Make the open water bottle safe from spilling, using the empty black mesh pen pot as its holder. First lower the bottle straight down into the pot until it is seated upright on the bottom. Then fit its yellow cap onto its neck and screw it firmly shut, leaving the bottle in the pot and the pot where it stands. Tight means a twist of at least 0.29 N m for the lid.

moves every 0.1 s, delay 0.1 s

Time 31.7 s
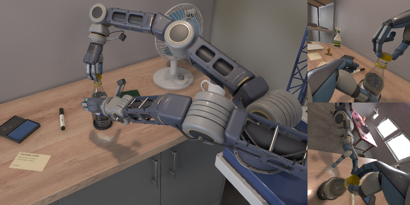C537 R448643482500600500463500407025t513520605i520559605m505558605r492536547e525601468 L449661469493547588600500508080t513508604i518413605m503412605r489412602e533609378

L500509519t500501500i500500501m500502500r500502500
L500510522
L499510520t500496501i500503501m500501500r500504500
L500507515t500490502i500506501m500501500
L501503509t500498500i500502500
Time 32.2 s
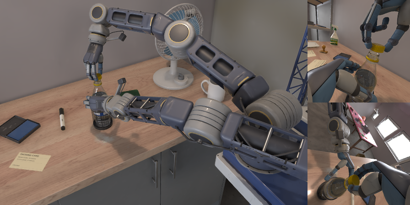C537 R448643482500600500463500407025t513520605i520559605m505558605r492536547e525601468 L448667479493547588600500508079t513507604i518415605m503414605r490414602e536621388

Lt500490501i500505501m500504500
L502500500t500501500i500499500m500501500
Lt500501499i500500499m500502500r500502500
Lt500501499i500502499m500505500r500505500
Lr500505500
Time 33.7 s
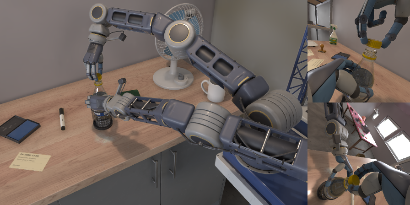C537 R448643482500600500463500407025t513520605i520559605m505558605r492536547e525601468 L448668482493547588600500508056t513494605i518426605m503424605r489426602e537626390

Lm500508499
Lr500505500
hold
hold
Rt500511497i499493498
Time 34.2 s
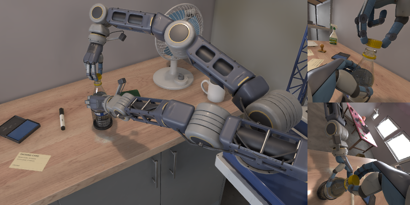C537 R448643482500600500463500407025t513520605i520559605m505558605r492536547e525601468 L448668482493547588600500508054t514492605i517427605m503425605r489427602e537626390

R500500500t500517496i498491498m500493498
R499501500t500517495
R500502499t501517495i499490497m500492497
R502502499
R502503500 Lt499476496r501504500
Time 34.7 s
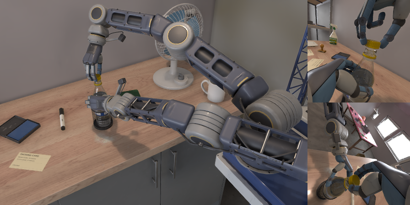C537 R447644482500600500463500407024t512521604i520558605m505558605r492536547e524602467 L448668482493547588600500508054t514493605i517427605m503426605r489428602e537626390

R501503500
R501503499
R502503499
R502503500
R501502500t503517495i498491498
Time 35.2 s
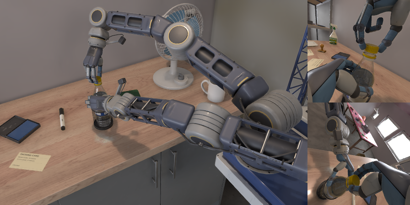C537 R448646482500600500463500407024t512521604i520557605m505558605r492536547e524603468 L448668482493547588600500508054t514493605i517427605m503426605r490428602e537626390

R501501499 Lt498477497
hold
Rm500493498
hold
R502501500500504500500
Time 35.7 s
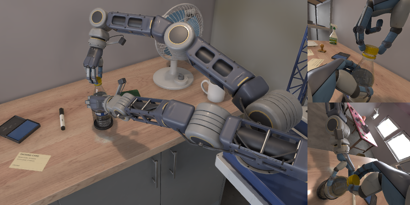C537 R447647482500600500463500407024t513521604i520558605m505557605r492536547e525603468 L448668482493547588600500508054t514493605i517427605m503426605r490428602e537626390

R502501500500516500500
R502501500500529500500 Lt497476496i500514499
R502501499500539500500
R502501499500546500500
R502501499500548500500e531459493
